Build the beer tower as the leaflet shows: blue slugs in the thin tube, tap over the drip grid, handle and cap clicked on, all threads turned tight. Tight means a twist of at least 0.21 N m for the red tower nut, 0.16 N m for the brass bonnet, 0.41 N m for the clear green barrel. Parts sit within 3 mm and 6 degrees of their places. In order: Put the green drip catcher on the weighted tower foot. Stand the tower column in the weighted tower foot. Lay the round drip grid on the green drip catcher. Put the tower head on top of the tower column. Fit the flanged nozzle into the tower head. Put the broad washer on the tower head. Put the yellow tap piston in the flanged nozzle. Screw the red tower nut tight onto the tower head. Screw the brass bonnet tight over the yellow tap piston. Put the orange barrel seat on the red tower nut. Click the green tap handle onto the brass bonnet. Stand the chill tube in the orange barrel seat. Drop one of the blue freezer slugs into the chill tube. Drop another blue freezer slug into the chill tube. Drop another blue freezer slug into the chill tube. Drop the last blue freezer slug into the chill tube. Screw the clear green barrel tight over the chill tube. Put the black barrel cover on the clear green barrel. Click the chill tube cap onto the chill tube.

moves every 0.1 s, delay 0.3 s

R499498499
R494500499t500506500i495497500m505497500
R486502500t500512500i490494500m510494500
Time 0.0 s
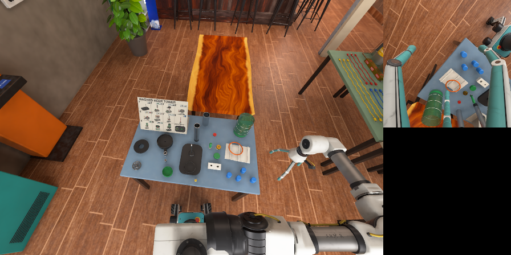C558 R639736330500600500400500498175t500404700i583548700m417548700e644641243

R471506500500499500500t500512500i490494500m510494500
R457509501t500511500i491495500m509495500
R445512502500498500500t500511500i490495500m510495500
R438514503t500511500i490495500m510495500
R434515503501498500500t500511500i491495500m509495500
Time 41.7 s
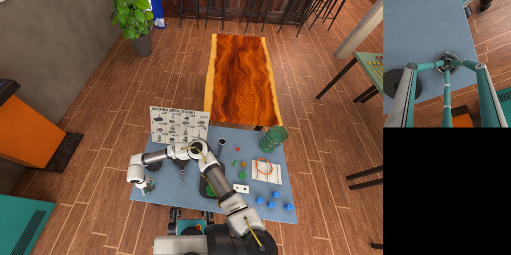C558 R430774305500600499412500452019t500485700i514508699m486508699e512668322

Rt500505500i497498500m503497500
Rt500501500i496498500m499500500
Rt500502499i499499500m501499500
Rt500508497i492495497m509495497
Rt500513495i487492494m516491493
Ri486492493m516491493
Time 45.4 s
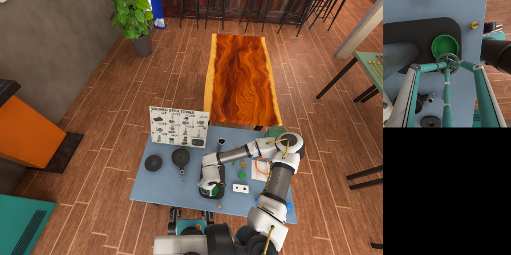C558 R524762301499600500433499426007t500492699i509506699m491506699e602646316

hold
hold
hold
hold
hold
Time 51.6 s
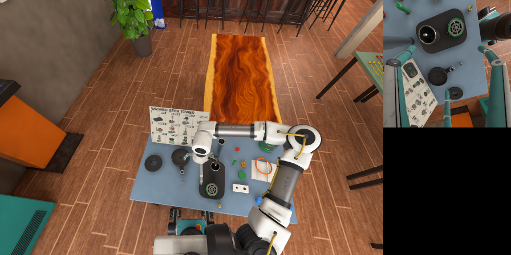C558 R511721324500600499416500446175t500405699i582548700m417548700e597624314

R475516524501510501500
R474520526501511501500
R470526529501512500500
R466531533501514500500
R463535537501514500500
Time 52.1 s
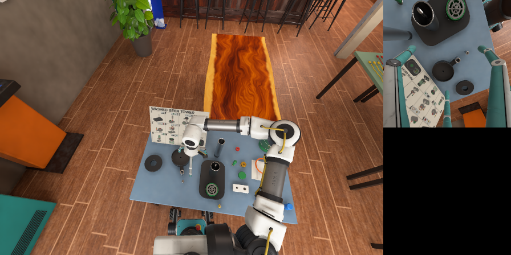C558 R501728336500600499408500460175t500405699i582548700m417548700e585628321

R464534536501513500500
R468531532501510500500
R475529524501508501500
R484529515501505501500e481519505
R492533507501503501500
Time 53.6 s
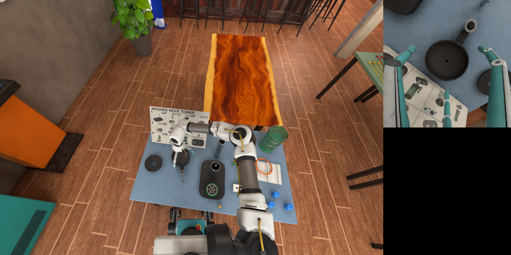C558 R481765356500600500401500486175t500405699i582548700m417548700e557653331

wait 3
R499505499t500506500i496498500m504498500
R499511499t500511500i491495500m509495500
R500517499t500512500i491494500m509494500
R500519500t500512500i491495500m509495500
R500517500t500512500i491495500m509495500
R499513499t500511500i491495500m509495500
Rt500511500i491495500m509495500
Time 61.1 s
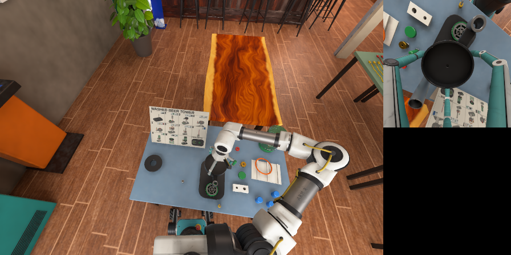C558 R538729329500600500401500510130t500431699i562537700m438537700e617631300

R499505499
R499505499
R499504499
R499504498
R499503498
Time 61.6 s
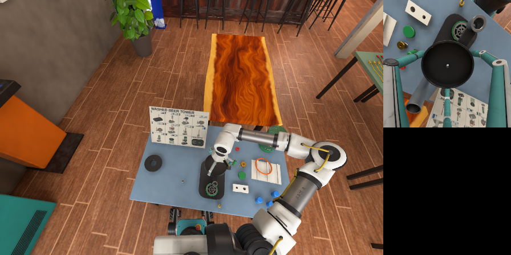C558 R538732329500600500401500510130t500431699i562537700m438537700e617632301

R499502498
hold
hold
Rt500517501i479485501m521487501
R499498499t500506501i493495501m507495501
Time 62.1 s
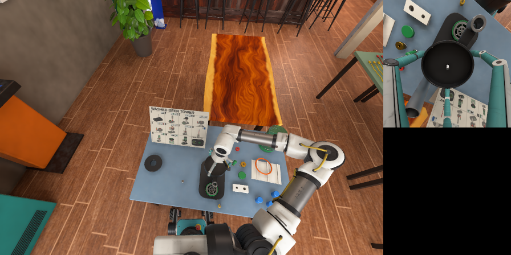C558 R538735329500600500401500510130t500431699i562537700m438537700e617634301

R499497499t500499500i501500500m499500500
R499496499t500499500i501501500m499501500
R499494499t500499500i502501500m499501500
R499492499t500498500m498501500
R499488499t500493500i505503500m495503500
R499484499t500490500i506503500m493504500
R499480499t500493500m495502499e504492493
R499479499i502500499m499500499e503491493
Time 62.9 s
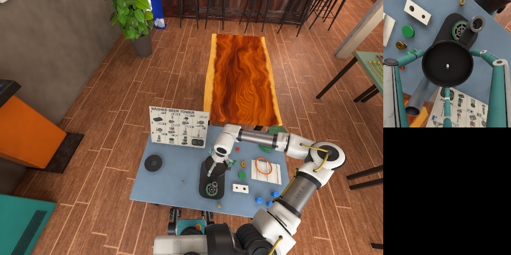C558 R538733329500600500401500510136t500428699i565538700m435538700e617633301

R499484499
hold
hold
hold
hold
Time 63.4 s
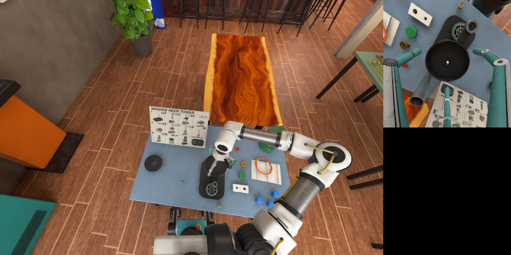C558 R538726329500600500401500510149t500419699i570541700m430541699e618629299

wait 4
R491499501500499500500t500506500i494497500m505497500
R482500503500498500500t500512500i489494500m510494500
R467501507500495500500t500513500i489494500m511493500
R456501511500493500500t500513500i489493500m511493500
R445501512501490500500t500513500i489493500m511493500
R440502512501488500500t500513500i489493500m511494500e449498535
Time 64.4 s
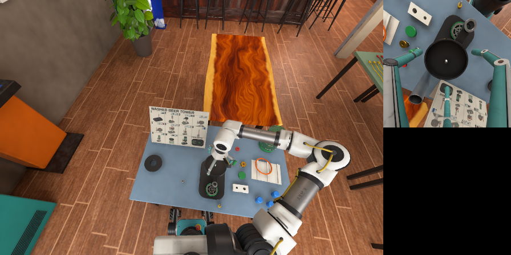C558 R535725329500600499400500509137t500425699i565537699m435538699e615629301

R439502509501486500500t500512500i489494500m511494500e448499532
R441502507500486501500t500512500i489494500m511494500e450501527
R447502505500487501500t500512500i489494500m511494500
R454504502500488501500t500512500i489494500m511494500
R462508499501490501500t500512500i490494500m510494500
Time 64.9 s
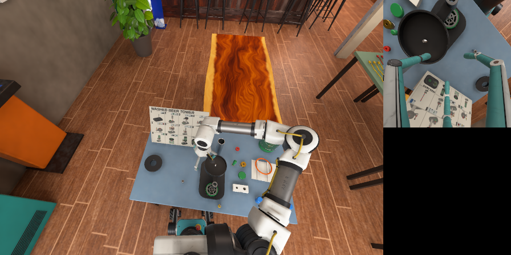C558 R513727334501600499400501494096t500446699i547527699m453527699e595628316

R468513496501490500500t500501500i499499500m501499500
R466521493501489500500t500507499i491495499m509495499
R460527489500486500500t500502500i498499500m502499500
R456531487500485501500t500504500i496498500m504498500
R455531485500485501500t500505499i494497499m506496499
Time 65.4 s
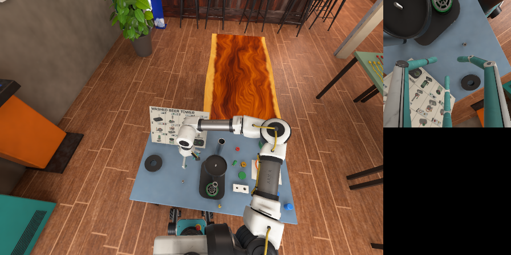C558 R494730335500600499403500476061t500464699i532518699m468519699e577629324

R454532483501485501500t500514497i483490496m517490496
R453533480501485500500t500502500i497498500m503498500
R453534477501486500500t500495502i506503502m494503502
R454533477500488500500e449522501
R457531477500490501500e456521499
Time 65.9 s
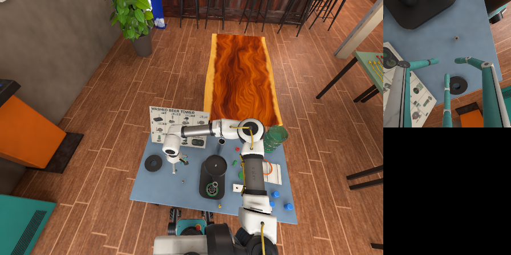C558 R476743330500600499410500455040t500472698i522513698m478513698e558638330

R463526480501492501500e460520497
R472520484501495501500
R480513489
R489507493500499500500
hold
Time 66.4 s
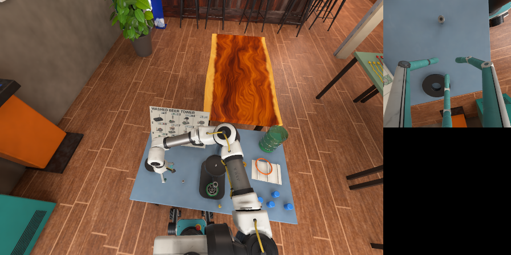C558 R457758321501600499420500440052t500467700i528516699m472516700e537648330

hold
hold
hold
B499492500
B496477500
B494461500
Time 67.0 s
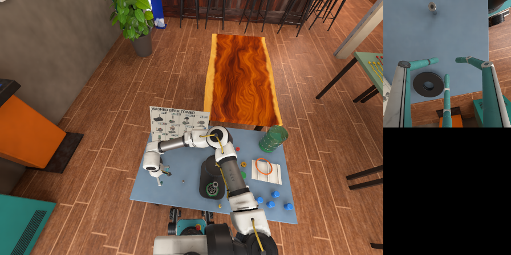C558 R452761318501600500422500438052t500467700i528516699m472516700e532651330

B492450500
B491446500
R504499499500500501500 B491448500
B493456500
B495469500
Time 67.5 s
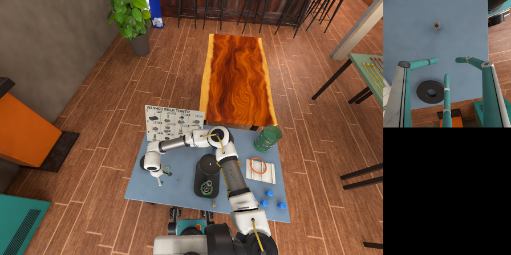C558 R456762318501600500422501438052t500467700i528516699m472516700e538651330

B498486500
hold
hold
hold
hold
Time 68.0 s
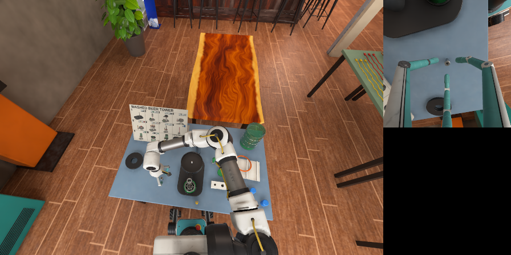C558 R449761318499600500422499438052t500467700i528516699m472516700e526652330

hold
R504498500
hold
hold
hold
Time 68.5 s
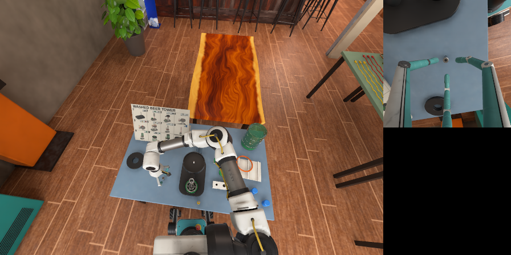C558 R452762318500600500422500438052t500467700i528516699m472516700e533651330

R500503499500488500500
R501507499501479500500
R501507499501480500500
hold
hold
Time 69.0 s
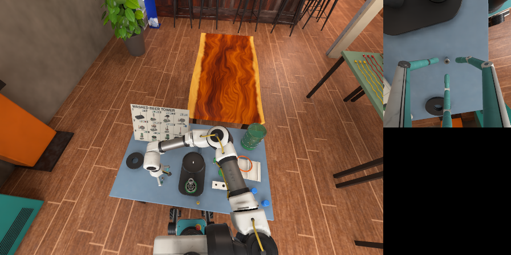C558 R452762318500600500424500435052t500467700i528516699m472516700e532652330

R499499499
hold
R499499499
hold
hold
hold
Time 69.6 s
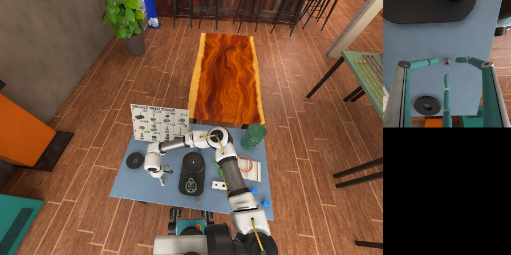C558 R453764318500600500436500423052t500467700i528516699m472516700e532653330

hold
hold
R500499499
R501499499
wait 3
R500506499t500503500i497499500m503499500
R500512500t500506500i493496500m505498500
R500515500i496498500
R500513500t500506500i496498500m504497500
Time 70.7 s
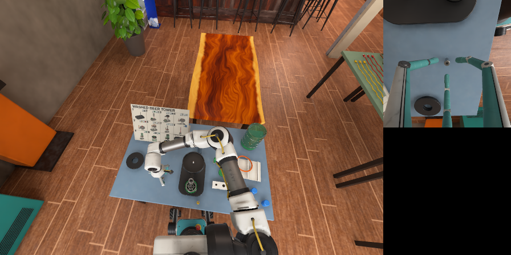C558 R453763318500600500436500423052t500467700i528516699m472516700e533653330

R499508499t500505500i496498500m504497500
Rt500504499i495497499m504497499
Rt500510497i486492496m513493496
Rt500501500i499500500m501500500
Ri503502501m498501501
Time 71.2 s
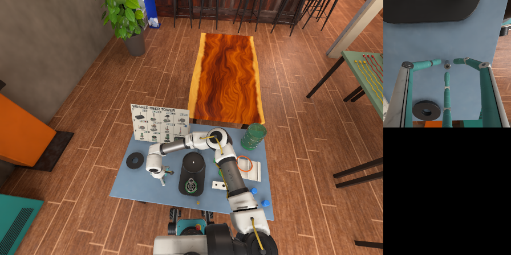C558 R453769318500600500436500423037t500476700i522512699m478512700e532656330

hold
Rt500505501i496498501m504498501
Rt500511500i491494500m509495500
Rt500505499i495497499m505497499
Rt500502500i499499500m501499500
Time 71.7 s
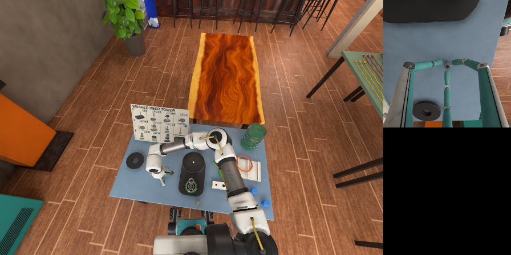C558 R453769318500600500436500423029t500479699i518511699m482511699e532656330

Rt500504499i496498499m504498499
Rt500510498i489494497m511494497
Rt500514495i483490493m517490493
Rt500514495i483489493m517490493
Rt500513495m517490493
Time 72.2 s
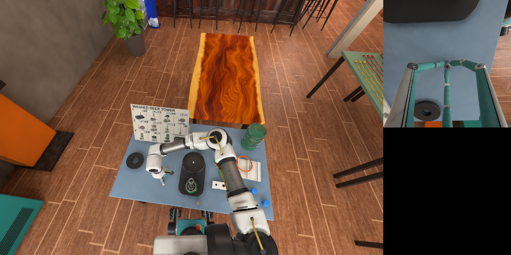C558 R453769318500600500436500423017t500486699i513508699m487508699e532656330

Ri483490493
hold
Rt500512496
hold
hold
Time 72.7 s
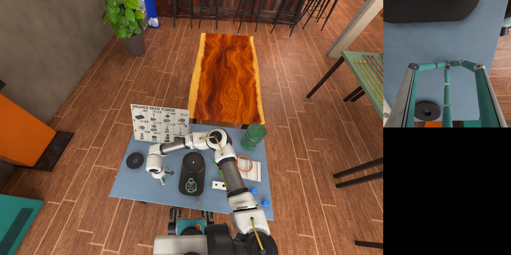C558 R453769318500600500436500423012t500489699i511507699m488507699e532656330

R500493499
R501486499
R503479498
R506475497
R510473496
R514471495
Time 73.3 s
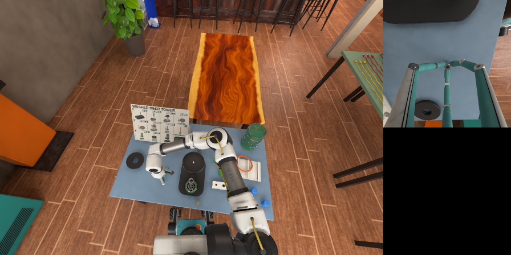C558 R453768318500600500436500423012t500489699i511507699m488507699e532655330

R519469494
R524467492
R530463491499499499500m518491493
R535459489
R539455488
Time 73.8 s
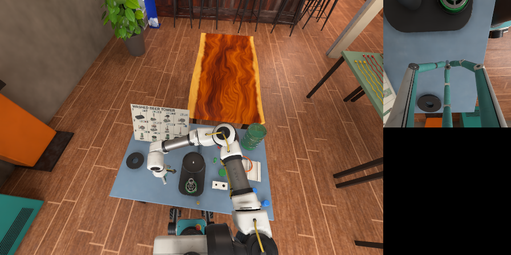C558 R458757317500600501436500423012t500489699i511507699m488507699e539647330

R540455487e545466492
R538456488500499499500e543468490
R535460489
R532465490
R531469491
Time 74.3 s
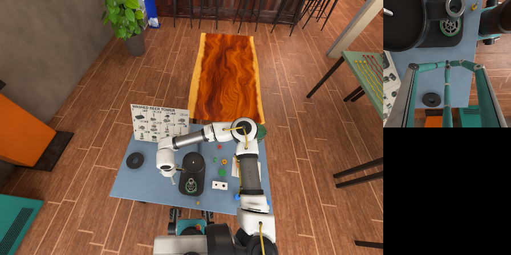C558 R474738312500600500437500423012t500489699i511507699m489507699e556634329

R529474491
R527479491
R525485491
R522490492t500511496i482490492
R520495493
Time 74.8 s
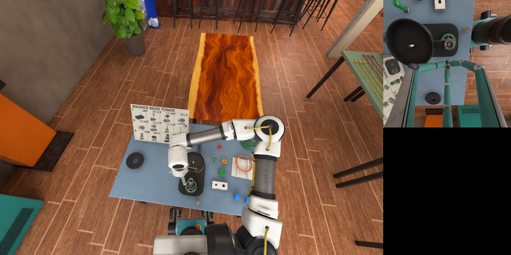C558 R489722308500600500437500422012t500489699i511507699m489507699e572624324

R517498494
R511499496
hold
hold
hold
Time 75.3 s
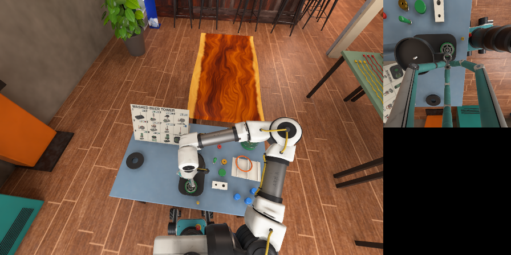C558 R499718305500600500437500422012t500489699i511507699m489507699e583622320

hold
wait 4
R500500499500500501500
R501501499500500502500i482491492m518490492
R501503500500500502500
R501504500
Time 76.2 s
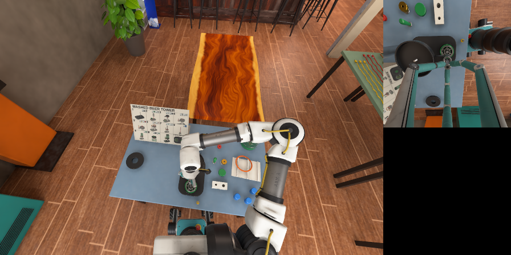C558 R500718305501600500437500422012t500489699i511507699m489507699e584622320

R499505499
R499506499
R499506499
R499506499
R499505499
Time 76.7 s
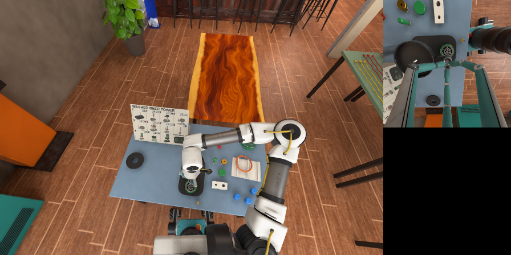C558 R501720305498600500437499422012t500489699i511507699m488507699e586624319

R498505499
R499505499
R499506499
R499506499
R499506499
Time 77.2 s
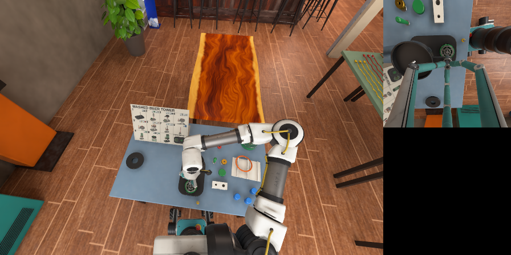C558 R501723305498600500437499422012t500489699i511507699m488507699e585625320

R499505499t500511497i482491493m519492493
R499505499
R499505499
R499506499
R499504499
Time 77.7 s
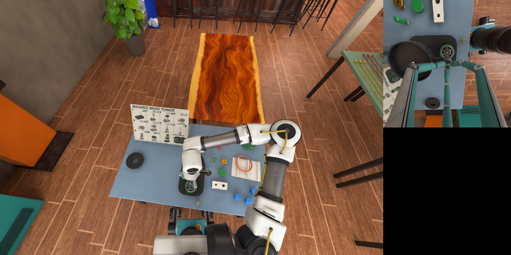C558 R501726305499600500437499422012t500489699i511507699m488507699e585627321

hold
hold
hold
Rt500505498i491495496m510495496
Rt500499500i500500501m500500501
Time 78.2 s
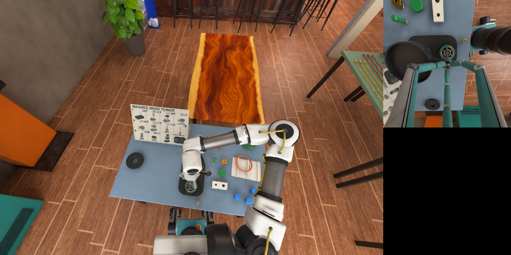C558 R501728305499600500437499422012t500489699i511507699m489507699e584628322

R499498499i501500500m499501500
R499497499t500499500i501501500m499501500
R499496499500500499500t500498500i501501499m499501499e500494498
R499495499500500498500t500497500i502501500m498501500e499494499
R498492499t500492500i506504500m494503500
R499490499t500492500i505503500
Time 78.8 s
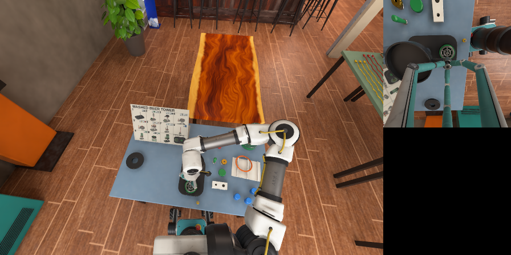C558 R501728305498600500437499422016t500487699i513508699m487508700e584628321

R499487499i504502500
R499486498
R499489498
R499494499
hold
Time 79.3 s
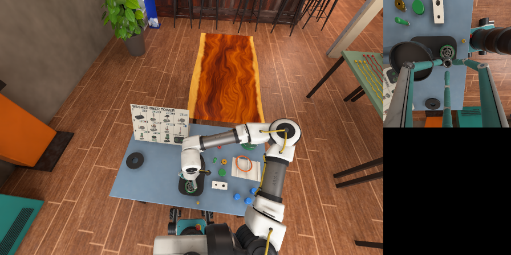C558 R501724305500600500437500422032t500478699i519512699m481511699e583625321

hold
hold
R502495501501499500500t500497500i503501500m497501500
R506491504501498500500t500491500i508504500m492504500
R514490509500496500500i508504500m492504500
R522492515500494500500
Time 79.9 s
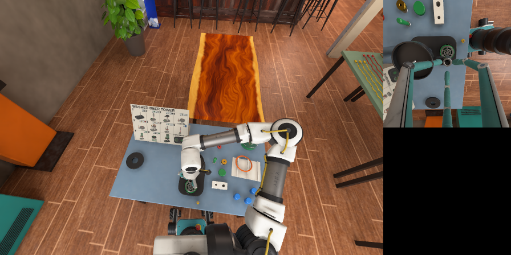C558 R501722305500600500437500422032t500477699i519511699m481511699e584624320

R532496523500491500500
R540499530500488500500
R546501533500485499500e549516475
R548501534500483499500e547513472
R544502532501483499500
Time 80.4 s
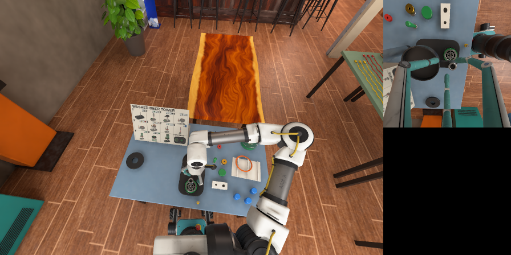C558 R506719309500600500442500419050t500469699i527516699m473516700e594625316

R538503528501484499500
R531506523501486499500
R527509520500488499500
R525515518500488500500
R525522518501487500500
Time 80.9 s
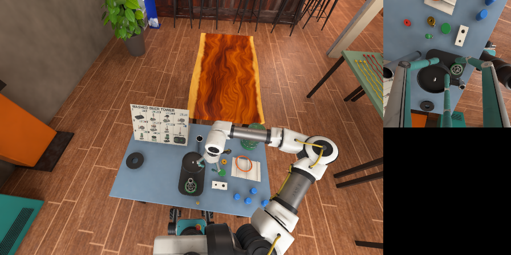C558 R527720325500600500465500406050t500468699i527516699m472516700e612631305

R529531521501483500500
R533539524501481499500
R537544526500480499500e515523489
R538545527501481500500e512522490
R536542525501483500500e509519492
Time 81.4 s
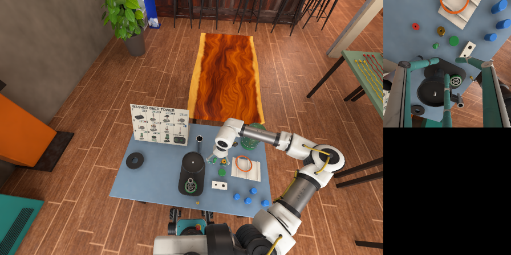C558 R539728335499600500485500401050t500468699i527516699m472516700e620638300

R531539522501486500500
R522536515501489499500
R512536509501492500500
R505539504501495500500
R501542501
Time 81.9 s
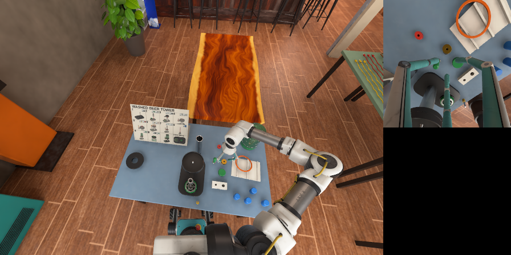C558 R555748346500600499512500401050t500468699i527516699m472516700e624648297

R500537499
R499528499
R499515499
hold
hold
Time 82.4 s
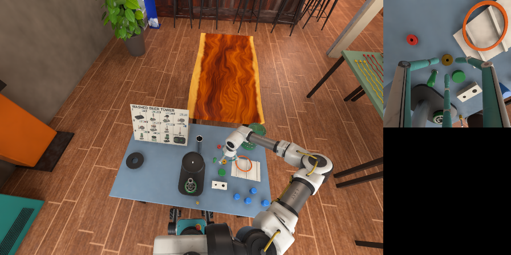C558 R559766349500600500520500402050t500468699i527516699m472516700e623656299

hold
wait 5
R501505500500500502500
R502511500500500505500
R503514499500500507500
R502512499500500507500e508509490
